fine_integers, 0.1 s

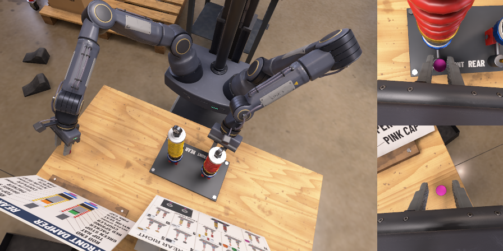R 658 -400 53, 47 -18 -87, -34 -94 0, 42. L 458 140 80, 49 -7 -87, -14 -99 0, 23. Base. Camera 799 99 916, -45 -11 -89, -39 92 8
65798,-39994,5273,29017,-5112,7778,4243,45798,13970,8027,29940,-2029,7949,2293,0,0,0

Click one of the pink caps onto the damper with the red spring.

65786,-40000,5286,29023,-5116,7777,4243,45750,13895,8003,29943,-2026,7953,1196,14,1,0
